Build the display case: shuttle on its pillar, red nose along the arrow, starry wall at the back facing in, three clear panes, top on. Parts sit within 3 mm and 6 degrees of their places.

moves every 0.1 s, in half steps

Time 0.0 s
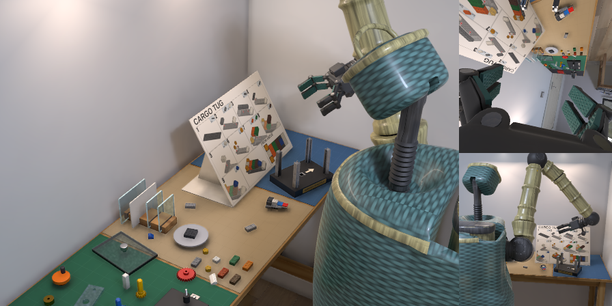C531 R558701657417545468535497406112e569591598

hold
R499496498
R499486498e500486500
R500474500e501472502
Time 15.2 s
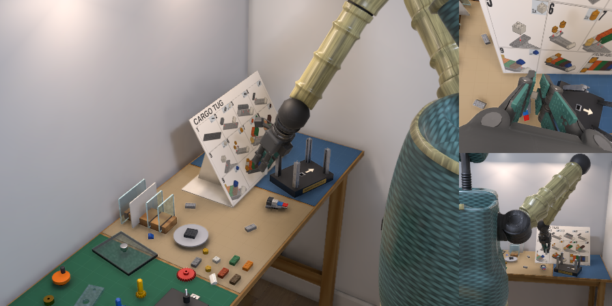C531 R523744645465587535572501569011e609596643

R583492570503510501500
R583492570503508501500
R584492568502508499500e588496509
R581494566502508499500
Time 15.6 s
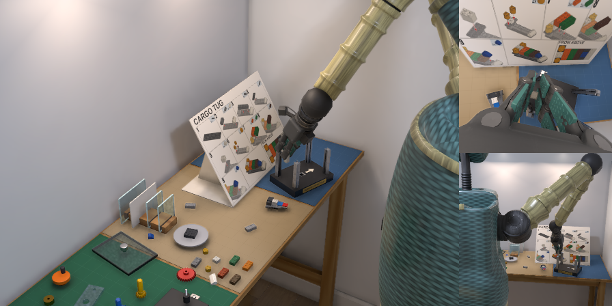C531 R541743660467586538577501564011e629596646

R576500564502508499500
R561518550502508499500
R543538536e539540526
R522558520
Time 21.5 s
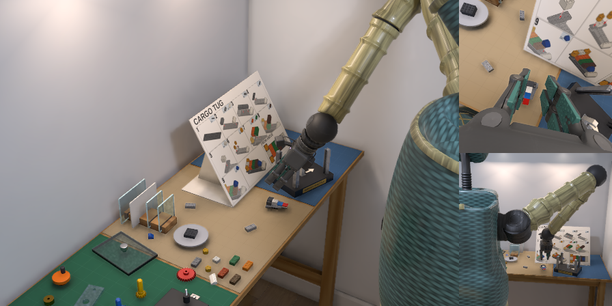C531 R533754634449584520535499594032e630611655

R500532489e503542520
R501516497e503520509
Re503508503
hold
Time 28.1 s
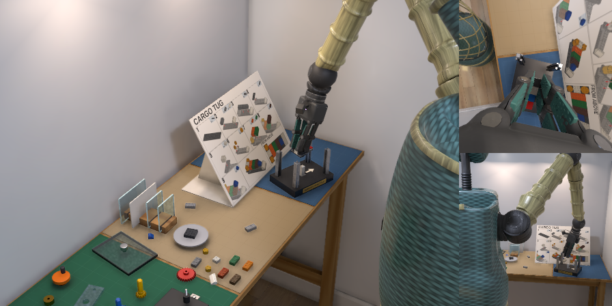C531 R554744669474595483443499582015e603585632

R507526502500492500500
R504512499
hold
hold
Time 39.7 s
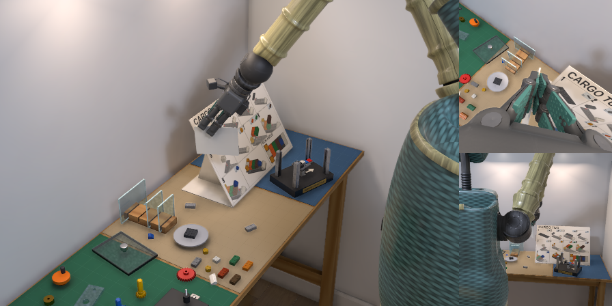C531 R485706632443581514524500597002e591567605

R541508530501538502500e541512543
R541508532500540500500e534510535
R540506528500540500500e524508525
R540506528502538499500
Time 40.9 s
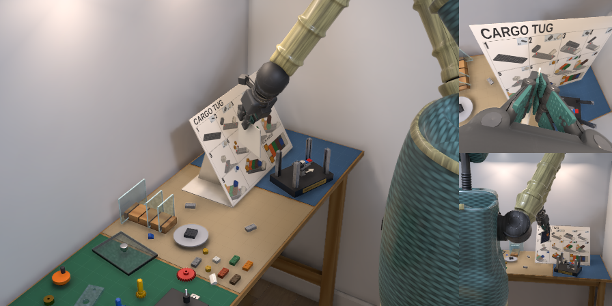C531 R511712652472580554590501544002e599571615

R542506527500538500500
R542506527500540500500
R542506529502540499500
R541508530502538499500
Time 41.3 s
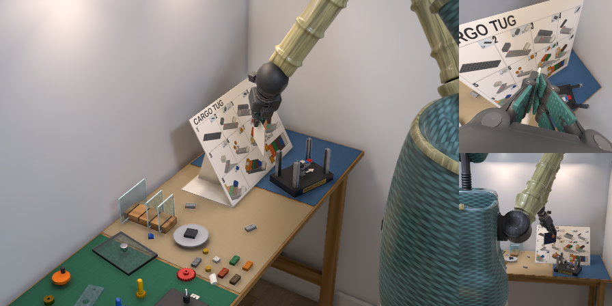C531 R521713658489580559599502517002e597571614

R540508528502538499500
R540506528502538499500
R542506527501538497500
R542508527499540498500
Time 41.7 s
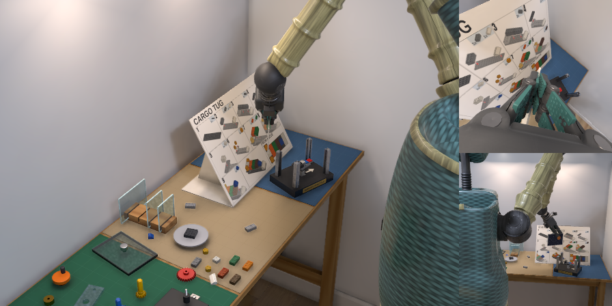C531 R530715665506579561599501488002e594573615

R540508528502540499500
R537506527502536499500
R523502515502522499500
R510500503
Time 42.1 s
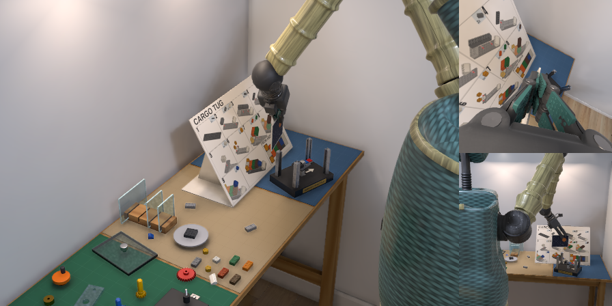C531 R537717670521579557593501464002e593575617

R502498499
hold
hold
hold
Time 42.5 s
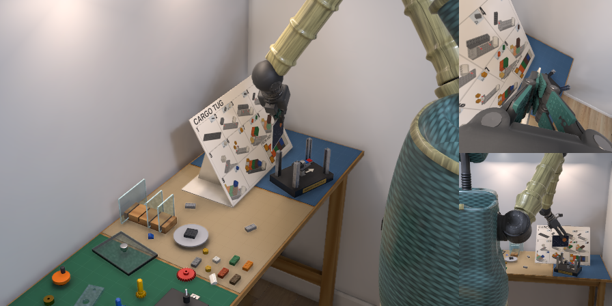C531 R537717670521579558593501464002e593575617

R517502511500516500500
R533504522500532500500
R540508528500538500500
R542510529500538500500
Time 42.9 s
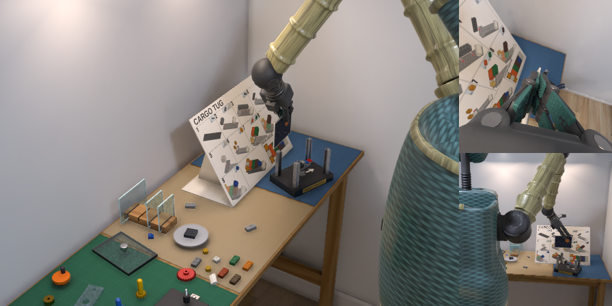C531 R542717673529579554587501451002e594578620

R542508527502538499500
R541506526501538497500
R535512521501534497500
R530518519502530499500
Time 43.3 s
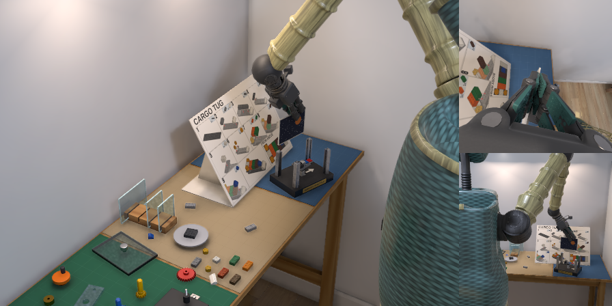C531 R552720680545579542567501426002e594582625

R520520514500520500500
R509518507500510500500
R504510501
hold
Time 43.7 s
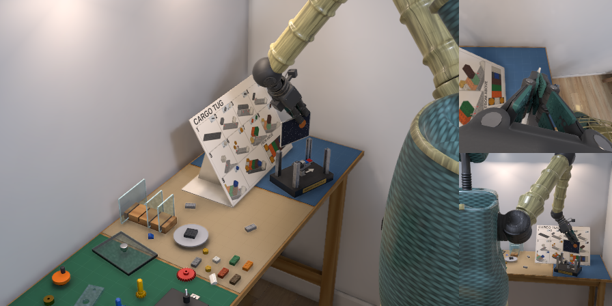C531 R555724682549579537560501420002e593586628

hold
hold
hold
hold
hold
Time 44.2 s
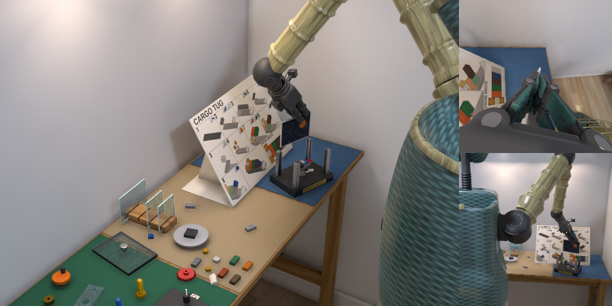C531 R555724682549579537560501420002e593585628

R499498496
hold
hold
hold
R500504500
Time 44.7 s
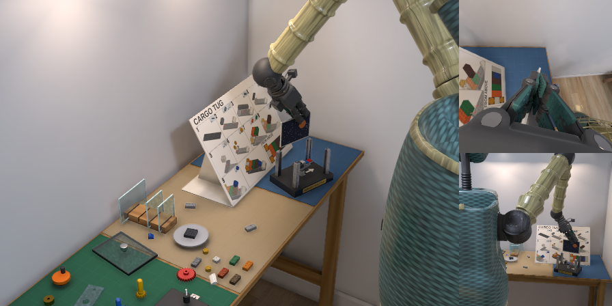C531 R554724682549579537560501420002e593585628

R500510500
R500516500
R500520500
R499528498
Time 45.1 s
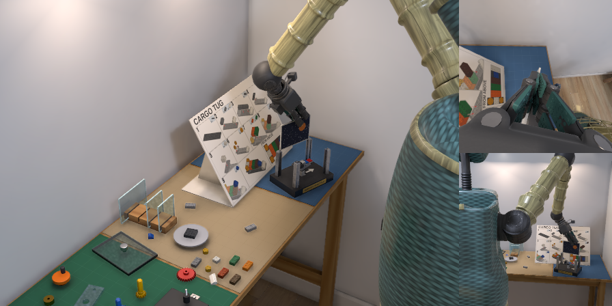C531 R554727682549579537560501420002e592587629

R499538498e477522506
R499550498e469530509
R499560498e469538513
R500564500e469540515
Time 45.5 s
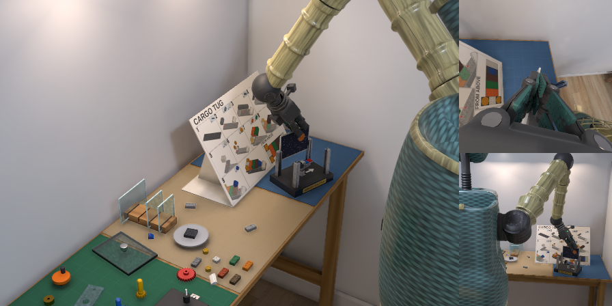C531 R554736682549578537560501420002e586594631

R500560500
R499548498
R499534498
R500520500
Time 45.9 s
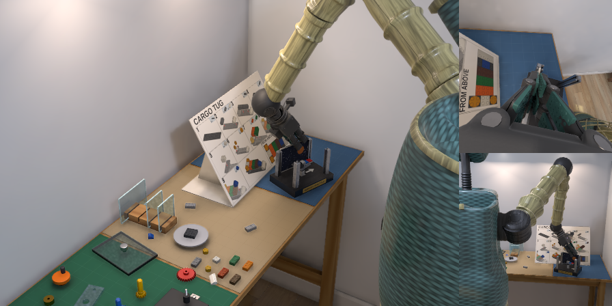C531 R554749682549578537560501420002e581601633

R500512500
hold
hold
R500504500
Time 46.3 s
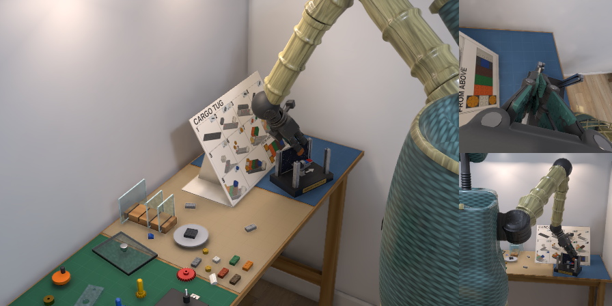C531 R554750682550578538560501420002e580602634

hold
R500504500498500501520
hold
hold
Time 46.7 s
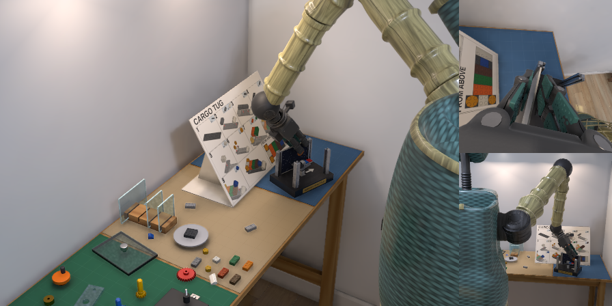C531 R554751682550578537560500420025e580603634

hold
R499494498
R499482498
R499468498
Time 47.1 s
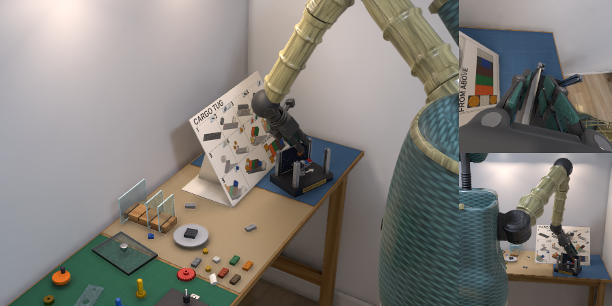C531 R554748682549579537560500420026e581602634

R493450492
R483438483500498500500
R461446467500496500500e495466468
R440466451500494500500e470480464
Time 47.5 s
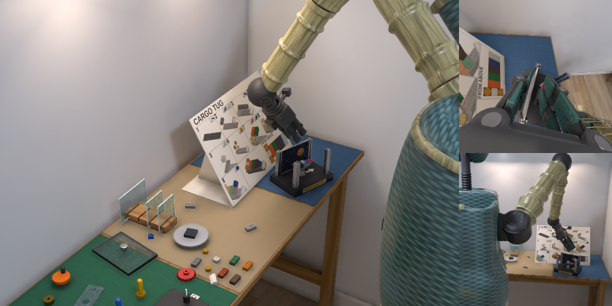C531 R548737677548579538562501421026e583594629

R423484440501492497500e453492464
R417492436502492499500e447500464
R417496434500492500500e446504462
R419496434500492500500e448506461
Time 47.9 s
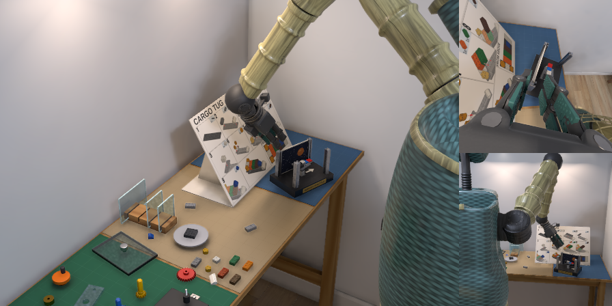C531 R531735663546578542566501425026e572593621

R416496432500492500500e448508461
R416496432500492500500e448508461
R416496432500492500500e450510461
R417496434500492500500e452512460
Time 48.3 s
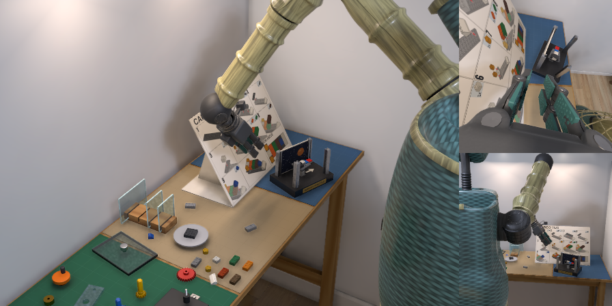C531 R513734649544578545571501429026e561595612

R417496434500492500500e452514460
R416496432500492500500e453514459
R416496432500492500500e453516457
R417496434500492500500e455518457
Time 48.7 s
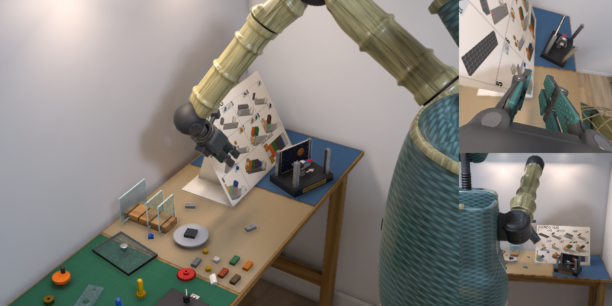C531 R494733634541578547575501434026e550599603

R416496437500490500500e455522457
R414498444500490500500e455526459
R409502459500492500500e453536464
R403508473500492500500
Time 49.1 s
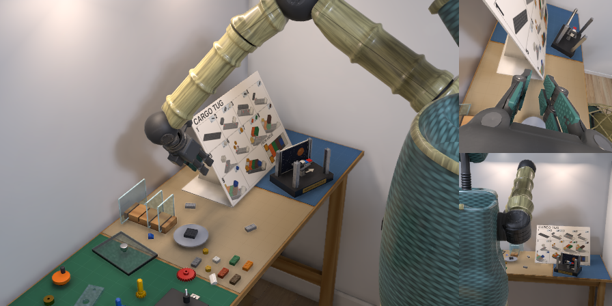C531 R475733623539577550579500438026e540605594

R398512488502492499500
R395516497503492501500
R394516500503490501500
R396514501502490499500e452578468
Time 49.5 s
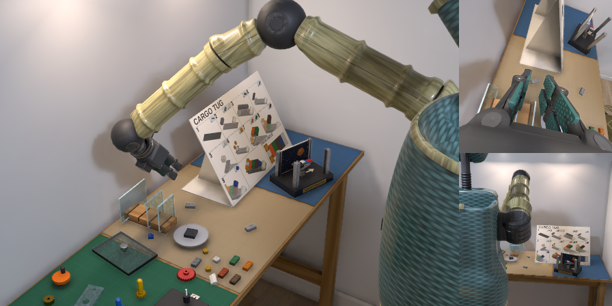C531 R453736622536577553582500443026e530620589

R394514500502490499500e450586463
R396516499503490501500
R407520502504492501500
R422522503504492501500
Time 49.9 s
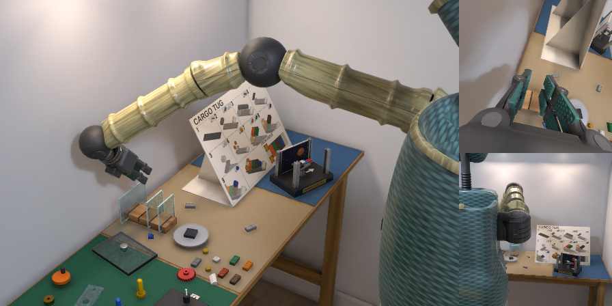C531 R432740622535576555585500447026e520640582

R446522503
R471516502
R490510502
R499502503501498502500
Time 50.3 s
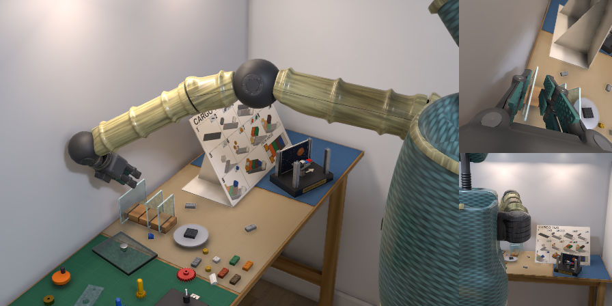C531 R426743622534575557586500449026e516652578

hold
hold
R501506504
R502514506
